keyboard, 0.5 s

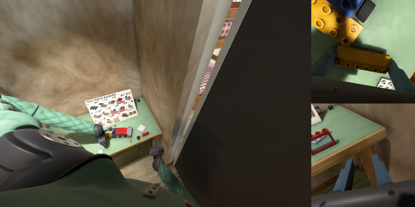R 6 920 410, -7 33 94, 100 5 6, 35. L -439 898 404, 0 100 -1, 43 0 -90, 95. Base. Head 25 45. Camera 913, 0 71 70, 100 0 0

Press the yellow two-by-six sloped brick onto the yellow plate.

L> d1 r34 w3 q4 x10
